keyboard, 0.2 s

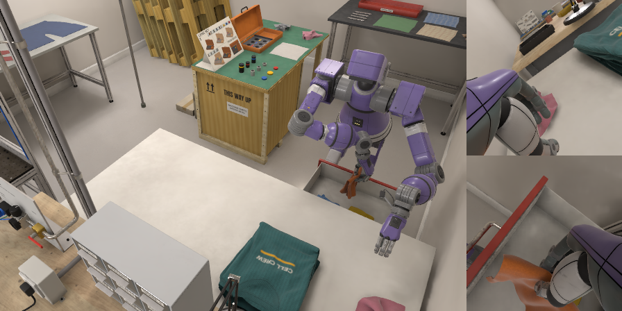R 580 1225 1215, -34 91 22, 76 41 -51, 1, tips 16 42 122, 21 59 125, 5 58 124, -13 56 122. L 530 1145 755, -14 97 -21, 54 25 80, 31, tips 15 -24 124, 21 -70 125, 4 -70 125, -13 -71 122. Base. Camera 2067, -1 67 75, 100 2 0

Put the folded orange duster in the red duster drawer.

R> a1 f7 w2 i1 j1 x1
